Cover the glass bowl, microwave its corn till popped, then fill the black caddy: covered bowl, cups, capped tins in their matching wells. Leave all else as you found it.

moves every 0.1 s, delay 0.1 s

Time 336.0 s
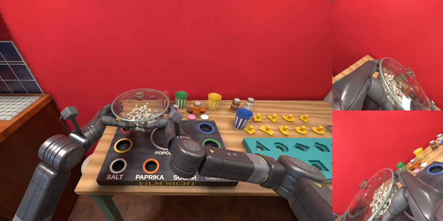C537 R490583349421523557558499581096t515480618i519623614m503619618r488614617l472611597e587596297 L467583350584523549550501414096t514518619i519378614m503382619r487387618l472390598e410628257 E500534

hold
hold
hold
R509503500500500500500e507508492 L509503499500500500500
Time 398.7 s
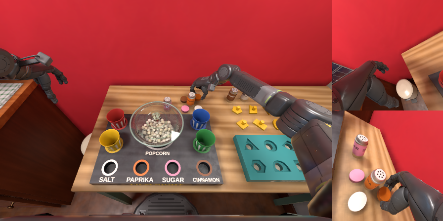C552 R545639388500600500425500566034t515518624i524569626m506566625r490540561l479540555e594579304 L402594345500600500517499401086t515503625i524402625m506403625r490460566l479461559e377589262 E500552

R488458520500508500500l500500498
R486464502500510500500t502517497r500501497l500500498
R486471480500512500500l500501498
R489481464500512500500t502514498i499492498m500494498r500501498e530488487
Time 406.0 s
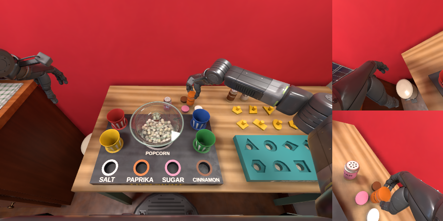C552 R536630378500600500460500592036t515517625i524569626m506566625r489543556l478542551e602575301 L402594345500600500517500401086t515503625i524402625m506403625r490460566l479461559e378589263 E500552

Rt502515497i499492498m500495498
Rt501505500i500497500m500498500
Rt500499500i500501500m500501500
Rt500499500i500501500m500501500
Rt500499500i500502500m500502500
Rt500498500i500502500m500502500
Rt500495500i500507500m500508500r500499501l500499501
Rt500493500i499510500m500512500r501497503l500500503
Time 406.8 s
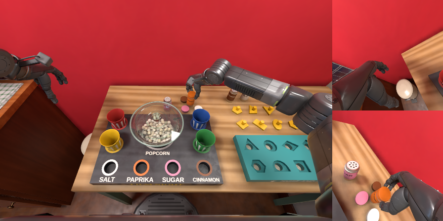C552 R536630378500600500460501592042t515514625i524573626m506570625r490542556l478542551e602575301 L402594345500600500517499401086t515503625i524402625m506403625r490460566l479461559e378589262 E500552

R501499499t500497500r500498506l501498505
Rt500501500i500504500r500499504l500499503
Rr500500503l501498505
Rr500500502
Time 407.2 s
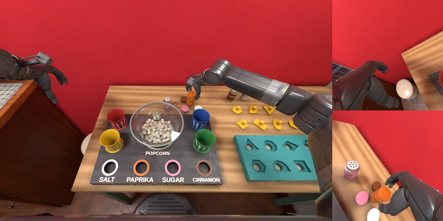C552 R536630378500600500460501592054t515511625i524580626m506580625r490540561l478540555e602575301 L402594345500600500517500401086t515503625i524402625m506403625r490460566l479461559e378589262 E500552

R501498499t500501500r500500502l501499503
R501492499r500500502l500500502
R501486499r500500502
R501485499r500500502
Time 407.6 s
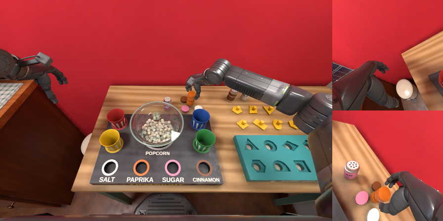C552 R536628378500600500460500592052t515513625i524580626m506580625r490540564l479539559e603574301 L402594345500600500517499401086t515503625i524402625m506403625r490460566l479461559e378589262 E500552

R501487497r500500502
R504492489
R508496481e516495490
R509499478
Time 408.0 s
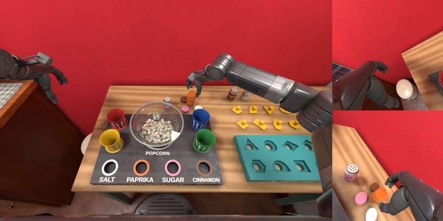C552 R537624375500600500460500592052t515513625i524580626m506580625r490540566l478539560e606572299 L402594345501600500517499401086t515503625i524402625m506403625r490460566l479461559e378589262 E500552

R508500481
R504506488
R501512495
R500514499
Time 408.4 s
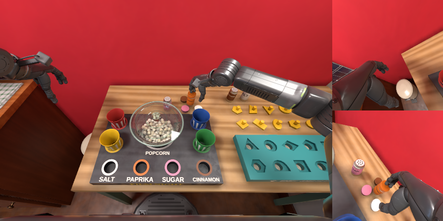C552 R539626369500600500460500592052t515513625i524580626m506580625r490540566l478539560e609572297 L402594345500600500517500401086t515503625i524402625m506403625r490460566l479461559e377589263 E500552

R501516499i500501500
R502516498m501503501
Ri500503500
Ri500504500m501504501
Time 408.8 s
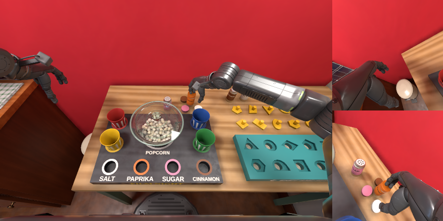C551 R539626371499600503460497592050t515513625i524578625m506578624r490540566l478539560e610573297 L402594346500600500517500401086t515503625i524402625m506403625r490460566l479461559e378589264 E500552

Rm501505502
Ri500504501
R502512498m501506502
R502506498i500505501
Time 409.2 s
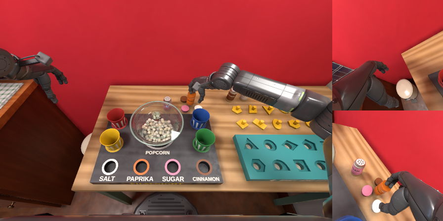C551 R539626370499600503460497592051t515513625i524579625m506578624r490540566l478539560e610573297 L402594346500600500517500401086t515503625i524402625m506403625r490460566l479461559e378589264 E500552

R502499499m502506502
R501493500m502506502
R499490501
R496492507i500498500m499500500
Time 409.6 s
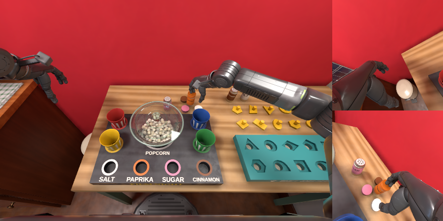C552 R539624369500600500460500592056t515513625i524583625m508585627r490540566l478539560e610572296 L402594345500600500517499401086t515503625i524402625m506403625r490460566l479461559e378589263 E500552

R494496514m499496499
R493499517
R494501515i500499500
R496506509i500499500
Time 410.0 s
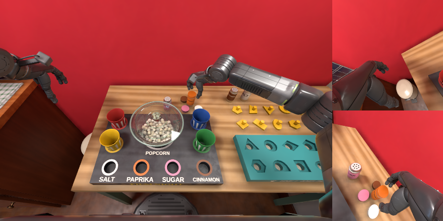C552 R536624376500600499460501592053t515513625i524581625m507581626r490540566l478539560e604572301 L402594345500600500517499401086t515503625i524402625m506403625r490460566l479461559e378589263 E500552

R499511502
R501513499
R502510498
R501505499
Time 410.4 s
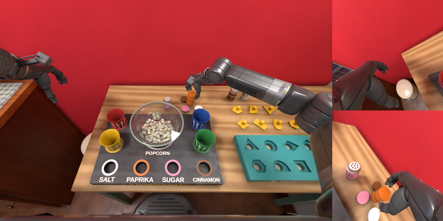C552 R535629377500600500460501592053t515513625i524580625m507581626r490540566l478539560e603574301 L402594345500600500517500401086t515503625i524402625m506403625r490460566l479461559e378589263 E500552

R501502499
hold
hold
Rt500502500i500497500m500497500
Rt500505500i500495500m500494500
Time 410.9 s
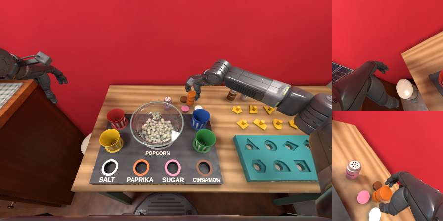C552 R535630377500600500460500592052t515513625i524580625m507580626r490540566l478539560e603575301 L402594345500600500517499401086t515503625i524402625m506403625r490460566l479461559e378589263 E500552

Ri500495500
Rt500505500i500495500m500494500
Rt500504500i500495500m500494500
Rt500504500i500495500m500494500
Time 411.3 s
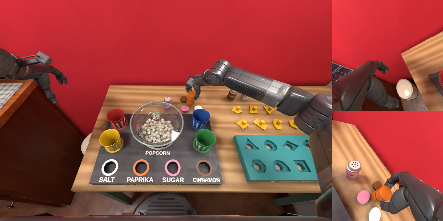C552 R535630377500600500460500592040t515519625i524574626m507573626r490540566l478539560e603575301 L402594345500600500517500401086t515503625i524402625m506403625r490460566l479461559e378589263 E500552

Rt500504500i500494500m500494500
Rt500506499i500498499m499497499
Rt501516496i499494498m499494497r500501498l501500498
Rt502526493i498490497m499490495r500500497
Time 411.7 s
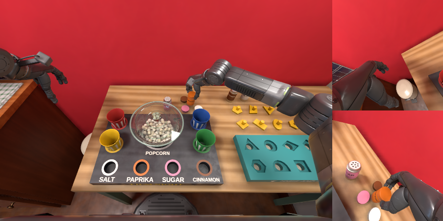C552 R536630377500600500460501592036t515520624i524572625m506571626r490540566l479539560e603575301 L402594345500600500517500401086t515503625i524402625m506403625r490460566l479461559e378589263 E500552

Rt502526493i498488497m500488495l501500497
Rt502525493i499486497m500487496r500500497l501500497
Ri499486497r500500497
Rr500500497l500500498
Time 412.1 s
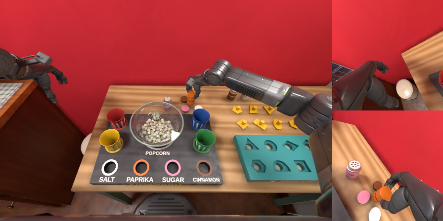C552 R536630377500600500460501592035t515521624i524571625m506570625r490540562l479539556e603575301 L402594345500600500517500401086t515503625i524402625m506403625r490460566l479461559e378589263 E500552

Rr500500497l500500498
hold
R501496499r500501497l500501498
R501486499e502491501
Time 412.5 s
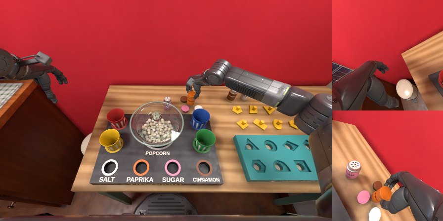C552 R536629377500600500460501592035t515521624i524571625m506570625r490540559l479540554e603575301 L402594345500600500517499401086t515503625i524402625m506403625r490460566l479461559e378589263 E500552

R501473499e503485502
R501459499r500501499l500501498e504481502
R501449499e503478503
R500443499e502476503
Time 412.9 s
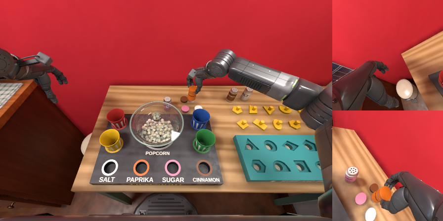C552 R536615377500600500460500592035t515521624i524571625m506570625r490541557l478541552e604567301 L402594345500600500517499401086t515503625i524402625m506403625r490460566l479461559e378589262 E500552

R499441498500499500500r499501499l500501499e500473504
R497442493500497500500
R492447486500494500500
R484458474500489500500
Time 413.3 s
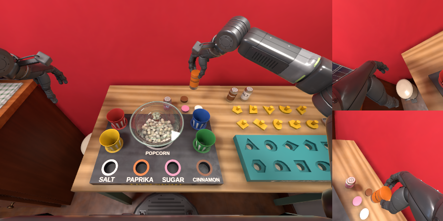C552 R533589373500600500454500589035t515521624i524571625m506570625r490542556l478542551e605557302 L402594345500600500517499401086t515503625i524402625m506403625r490460566l479461559e378589263 E500552

R477471463500484500500
R474485457500481500500
R473494456500481500500e503498498
R473499456499481500500
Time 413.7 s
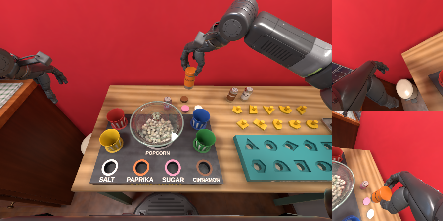C552 R523584358501600501435500576035t515521624i524571625m506570625r490542556l478542551e606554302 L402594345500600500517500401086t515503625i524402625m506403625r490460566l479461559e378589263 E500552

R472499455499481501500
R472500455499480501500
R472499455500480500500
R472498455500481500500
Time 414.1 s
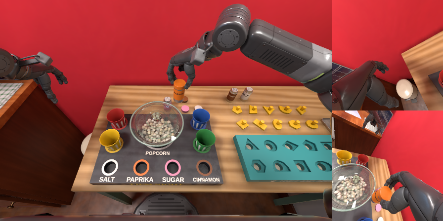C552 R511584340500600500416500555035t515521624i524571625m506570625r490542556l478542551e604555303 L402594345500600500517499401086t515503625i524402625m506403625r490460566l479461559e378589263 E500552

R472499455499481500500
R473499455499481501500e487499508
R473499456500480501500
R473499456500481500500
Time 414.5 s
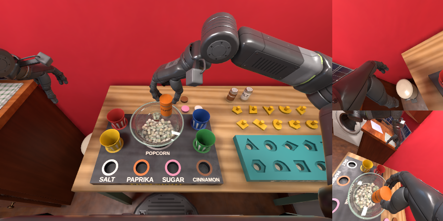C552 R499584322500600501405500530035t515521624i524571625m506570625r490542556l478542551e598556307 L402594345500600500517499401086t515503625i524402625m506403625r490460566l479461559e378589263 E500552

R472500454499481500500
R472499454500480500500
R473501455500480500500
R475510458500482500500
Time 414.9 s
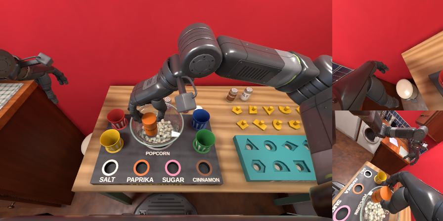C552 R487585303501600501400501502035t515521624i524571625m506570625r490542556l478542551e586556312 L402595345500600500517499401086t515503624i524402625m506403625r490460566l479461559e378589263 E500552

R477521461499484501500
R483536471499488501500e479522504
R490547482500492501500e490527500
R497552492
